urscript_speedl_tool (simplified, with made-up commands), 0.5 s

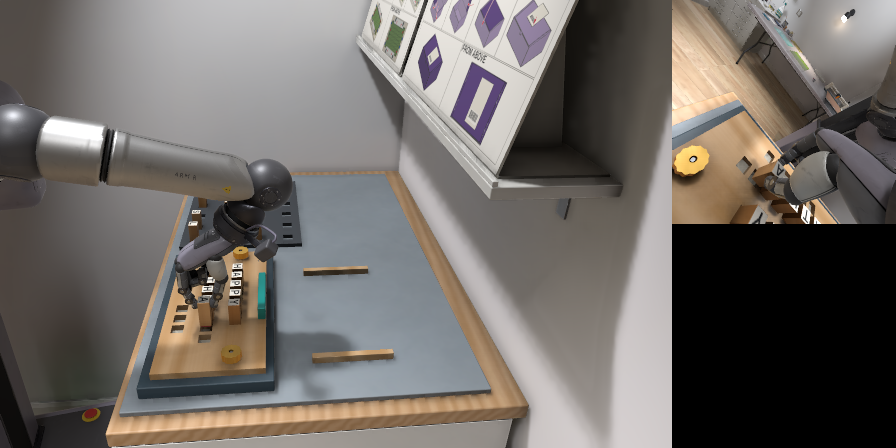R -180 465 630, 0 100 0, -99 0 -13, 6, tips 12 26 104, 13 50 105, 5 38 53, -8 36 47. Base. Camera 552, 1 47 88, 100 -3 0

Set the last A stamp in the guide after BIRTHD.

speedl(in_tool([-0.001, 0.001, 0.023, 0.00, 0.01, 0.00]), a=5)
rq_move(255)
set_thumb([0.000, 0.000, 0.000])
set_index([0.000, 0.000, 0.000])
set_middle([0.000, 0.000, 0.000])
set_ring([0.000, 0.000, 0.000])
set_base([0.000, 0.000, 0.000])
